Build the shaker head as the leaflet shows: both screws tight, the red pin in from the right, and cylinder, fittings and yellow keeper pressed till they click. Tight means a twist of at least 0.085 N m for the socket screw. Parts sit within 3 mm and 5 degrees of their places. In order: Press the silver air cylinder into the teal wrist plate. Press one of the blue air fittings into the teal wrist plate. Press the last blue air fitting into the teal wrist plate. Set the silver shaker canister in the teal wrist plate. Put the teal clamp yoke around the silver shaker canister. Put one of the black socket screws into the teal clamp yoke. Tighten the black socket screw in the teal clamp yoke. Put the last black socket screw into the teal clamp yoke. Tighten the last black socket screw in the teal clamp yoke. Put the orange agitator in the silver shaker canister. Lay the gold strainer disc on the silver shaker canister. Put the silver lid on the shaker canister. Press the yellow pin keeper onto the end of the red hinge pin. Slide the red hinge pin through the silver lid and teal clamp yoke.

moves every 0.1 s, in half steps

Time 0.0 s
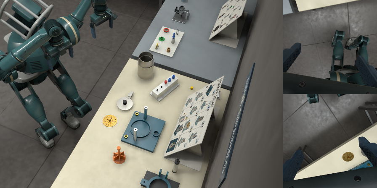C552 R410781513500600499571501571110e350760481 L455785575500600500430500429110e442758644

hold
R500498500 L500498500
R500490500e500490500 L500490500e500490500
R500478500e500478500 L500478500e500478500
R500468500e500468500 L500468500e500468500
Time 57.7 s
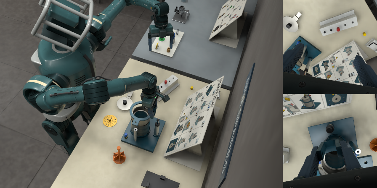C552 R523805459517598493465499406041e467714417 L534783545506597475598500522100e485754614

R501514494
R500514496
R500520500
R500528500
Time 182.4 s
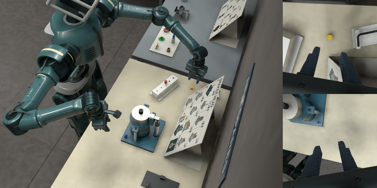C552 R473782425522597514500514401034e390753408 L584836535500600500585500447040e532763587

L498576504
L502570502
L503560506
L505550509
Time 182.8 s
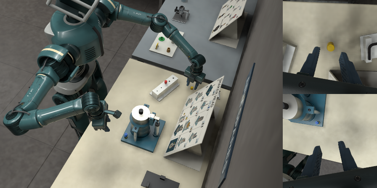C552 R473783425522597514500514401034e390753408 L584852537499600500585501447040e530772583

L505534507
L504522502
hold
hold
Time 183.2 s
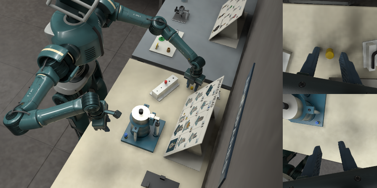C552 R473783425522597514500514401034e390753408 L585856537500600500585500447040e529775581

L500500500
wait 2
L500502502500500498500
L500504502500500496500
L500502502
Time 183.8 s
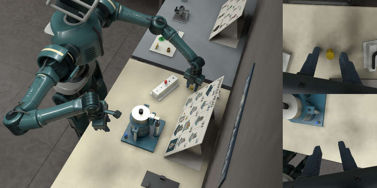C552 R473783425522597514500514401034e390753408 L584857537501600500585500447040e529775582

hold
hold
hold
R500500500500500500506 L500500500500500500460
hold
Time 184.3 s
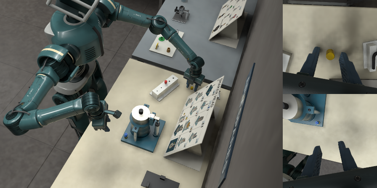C552 R473783425522597514500514401036e390753408 L585857538502600500585499447037e529775582

hold
hold
hold
hold
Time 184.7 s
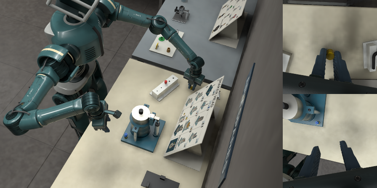C552 R473783425522597514500514401040e390753408 L585857538502600500585499447015e529775582

R512508519500496498500 L500490500
R536522554500488496500 L500472500
R556534579501484494500e549476489 L500444502
R561538587503482494500e560472489 L500416502
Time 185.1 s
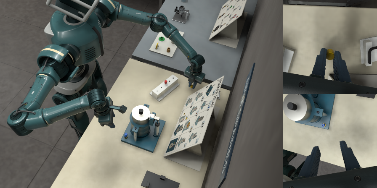C552 R480787434523596516508514401040e396750407 L585851538502600500585499447015e530771585

R559536587503482492500 L493402507498496500500
R559536587501482492500 L482408520498492502500
R560534589501484492500 L468420537496484502500
R562532590501484492500 L452430553492478501500
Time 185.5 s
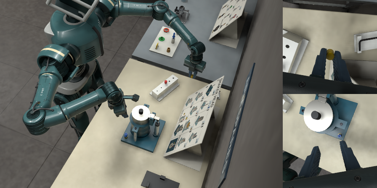C552 R491794451525595519520515403040e412746405 L582833540502600499587497450015e532760598

R562530590501482492500 L443436562490474501500
R560530589501482490500e599490517 L440438564490472503500
R560532589501484490500e598492523 L440440564490470503500
R563532588501484490500e599496531 L442438564490470503500
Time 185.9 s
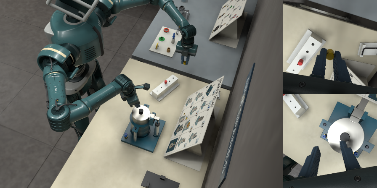C552 R505802473527593524535513407040e434743409 L569817555504600492596494471015e525753621

R562532590501482492500 L442438564490472503500
R562530590501482490500 L442438564489472505500
R562530590501484490500 L442438564489472505500
R563532588501484490500 L442438564489472505500
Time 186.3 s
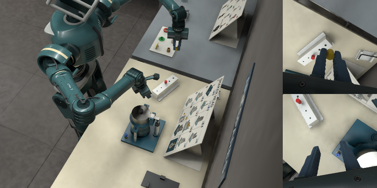C552 R518809492529591528547512413040e455746418 L557803569505599485599494492015e513750640

R563532588501484490500 L442438564489472505500
R563530588501484490500e575520565 L442438564489472507500
R563532588501484490500e570518572 L443438562489472507500
R561540585499482490500 L445438562489472507500e426512548
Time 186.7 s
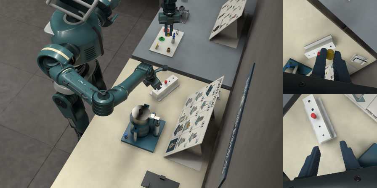C552 R530816511531589532558509419040e471750432 L545790582506597478599497513015e497751654

R559546583499484488500 L456452549491480505500
R559548581499484488500 L479474524496490504500
R558556579499484490500
R560554579499484488500
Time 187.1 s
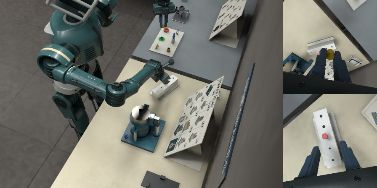C552 R542826529533587536569504427040e482758449 L539783589506596474597500523015e490752658

R545542561501488490500
R521518529
hold
R502500496
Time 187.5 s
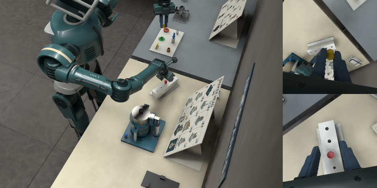C552 R548831538534586538573502431040e485763458 L539783589506596474597500523015e490752658

hold
R498510500498500500500
R488528499496500500500
R484540498496502502500
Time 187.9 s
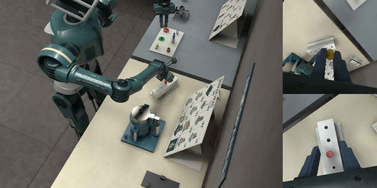C552 R547834537535586537573500431040e485764458 L539783589506596474597500523015e490752658

R489540495
R494530495498500500500
hold
R500502500
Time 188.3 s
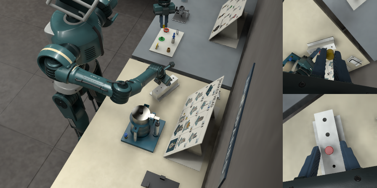C552 R545840537535587536572500431040e485767458 L539783589506596474597500523015e490752658

hold
hold
R500500500500500500460
hold
hold
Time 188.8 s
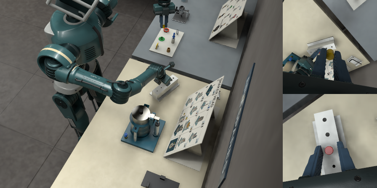C552 R545840537535587536572500431025e485767458 L539783589506596474597500523015e490752658

hold
hold
hold
R500484500
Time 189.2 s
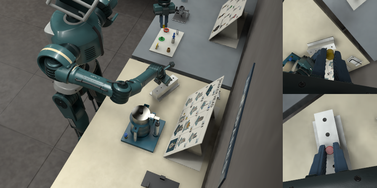C552 R545840537535587536572500431014e485767458 L539783589506596474597500523015e490752658

R500458500
R500436500
R500432500
R500426496
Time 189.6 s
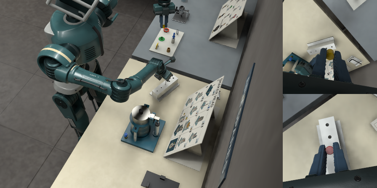C552 R545829537535587536572500431014e485761456 L539783589506596474597500523015e490752658

R501416492
R500424480506506501500
R498452466516518504500
R499478452521526506500
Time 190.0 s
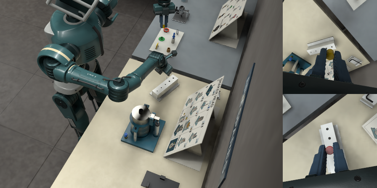C552 R545814532536585538568504426014e482754450 L539783589506596474597500523015e490752658

R500488444523530507500e470504442
R501490440523530509500e468502444
R499492439521528506500
R499492439521528506500
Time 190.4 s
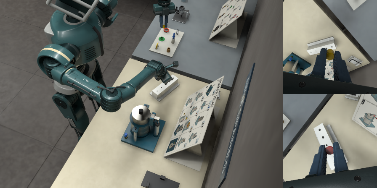C552 R545812520541580544550521416014e475755438 L539783589506596474597500523015e490752658

R499492439521528506500
R501492440523528509500
R501490440523528509500
R499490439525526509500
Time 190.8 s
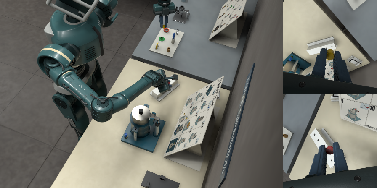C552 R545810508545576547532536412014e467758427 L539783589506596474597500523015e490752658

R499492439525524509500
R501492440525524511500
R499492439525524511500
R499490439527524509500
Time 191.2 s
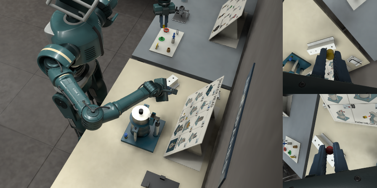C552 R545808494549569553510556417014e457761420 L539783589506596474597500523015e490752658

R497490439527526509500
R493490439525524511500
R484490444527522511500
R478490447527522511500
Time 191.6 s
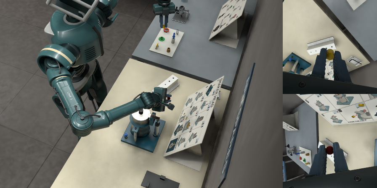C552 R544806481554562556491571430014e447764414 L539783589506596474597500523015e490752658

R472490448529520513500
R467490450529518513500
R465492450529520513500
R467490450529520513500
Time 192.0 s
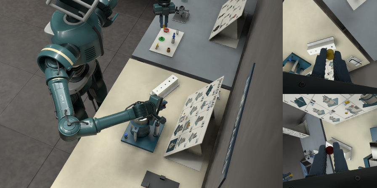C552 R537804470557555560474582449014e435767409 L539783589506596474597500523015e490752658

R467490450529520513500
R467490450529518513500
R466490448529516513500
R466490448529516513500
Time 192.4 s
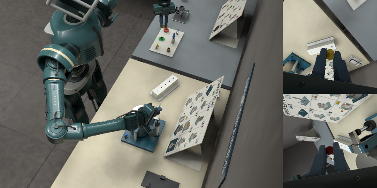C552 R530801459560548563460587472014e423767407 L539783589506596474597500523015e490752658

R467490450531516514500
R467490450530514516500
R468490448530514516500
R467490450530514516500
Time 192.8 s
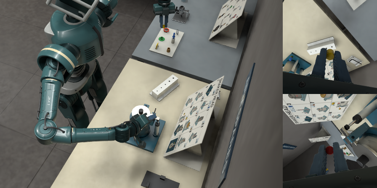C552 R523799447563540566448585498014e413767406 L539783589506596474597500523015e490752658

R467492452531514514500
R473504457527512513500
R478528465521508510500
R487556476513506506500
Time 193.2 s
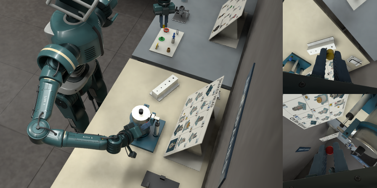C552 R517800439565534568441579517014e407767406 L539783589506596474597500523015e490752658

R495584489
R500578498e516522504
R500542500
hold
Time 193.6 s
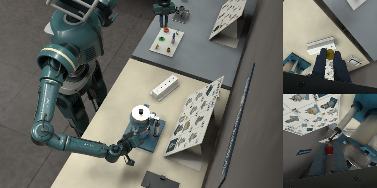C552 R516814437566532568440577521014e409771407 L539783589506597475597500523015e490752658

hold
hold
R503502506 L500500500
R506504515
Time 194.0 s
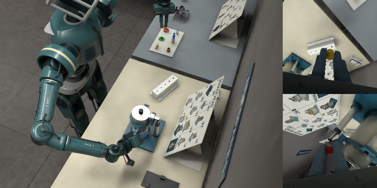C552 R516815437566532568440577521014e409771407 L539783589506596474597500523015e490752658

R506502517
R504500515
R506500515
R506500517
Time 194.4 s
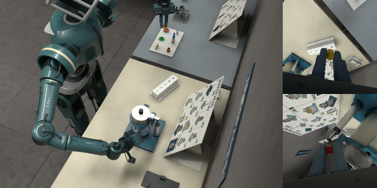C552 R518815441566532568440577521014e410772407 L539783589506596474597500523015e490752658

hold
hold
R500500500
hold
R502500504
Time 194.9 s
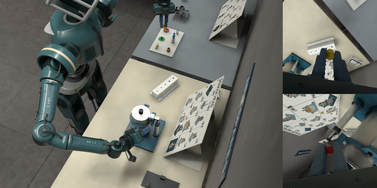C552 R518815442566532568440577521014e410772407 L539783589506596474597500523015e490752658

R508500521
R516500540
R519500546
R515500542
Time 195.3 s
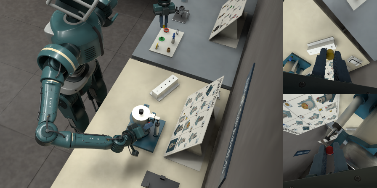C552 R521815450566532568440577521014e412773407 L539783589506596474597500523015e490752658

R511500531
R508500521
R505500511
hold
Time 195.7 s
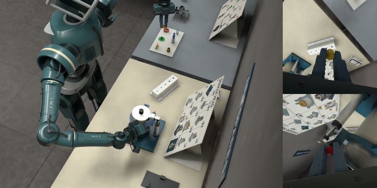C552 R522815453566532568440577521014e414774407 L539783589506597475597500523015e490752658

hold
L497512459487498507500
L492524415475496511500
L490530396470496515500
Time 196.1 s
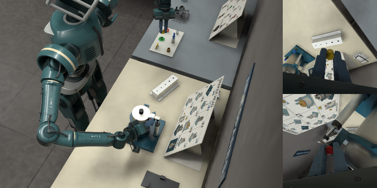C552 R522815453566533567440577521014e414774407 L538786580503594466597506524015e493752656

L490530396468496517500
L490530396468494517500
L490528396470494517500
L489526398470496517500e540498468
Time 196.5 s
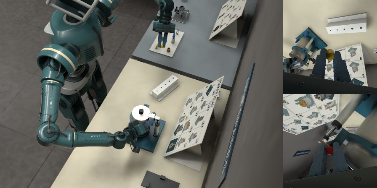C552 R522815453566532567440577521014e414774407 L536792557493584447594523524015e501752651

L489526398468496518500
L491526398468496518500
L491528398470496519500
L491526398470496517500
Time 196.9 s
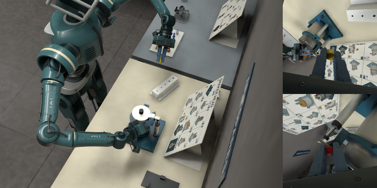C552 R522815453566532568440577521014e414774407 L533799532483567427589542518015e511754642

L491524398470496517500
L491524400470498519500
L493526401471500521500
L493526401471500521500e534560429
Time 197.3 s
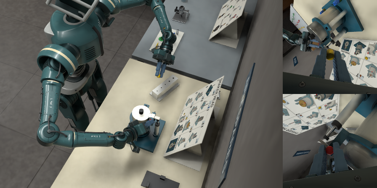C552 R522815453566532567440577521014e414774407 L531804511475547415581558508015e520763629

L491524400470498519500
L491524400470498519500
L493524401471500521500
L493524401471502521500
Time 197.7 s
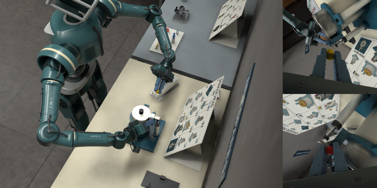C552 R522815453566532567440577521014e414774407 L530809492470527408573568496015e524780613

L491522400472502519500
L491522402472502519500
L494522409474502519500
L496514443485500512500
